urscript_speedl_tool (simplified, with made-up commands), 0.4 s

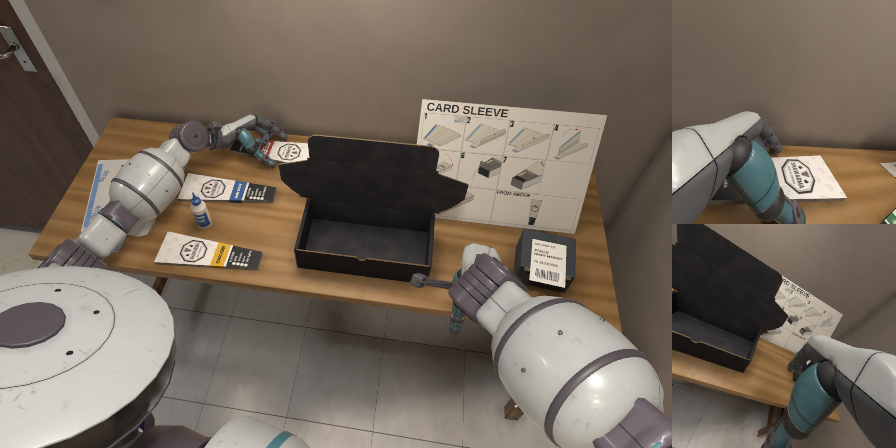R 223 876 471, 0 100 0, 39 0 92, 83, tips 21 -14 152, 22 125 154, 9 54 93. L -205 1059 1053, 79 59 -17, -21 0 -98, 64, tips 22 1 153, 21 -112 155, 8 -54 93. Base. Camera 1082, -2 81 59, 100 3 0

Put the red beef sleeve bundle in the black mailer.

right: speedl(in_tool([0.000, 0.000, 0.000, 0.00, 0.00, 0.00]), a=5)
right: rq_move(77)
right: set_thumb([0.000, 0.000, 0.000])
right: set_index([0.000, 0.000, 0.000])
right: set_middle([0.000, 0.000, 0.000])
left: speedl(in_tool([-0.027, -0.001, 0.023, 0.00, 0.00, 0.00]), a=5)
left: rq_move(168)
left: set_thumb([-0.001, -0.033, 0.000])
left: set_index([0.000, 0.033, 0.001])
left: set_middle([0.000, 0.000, 0.000])
set_base([0.000, 0.000, 0.000])
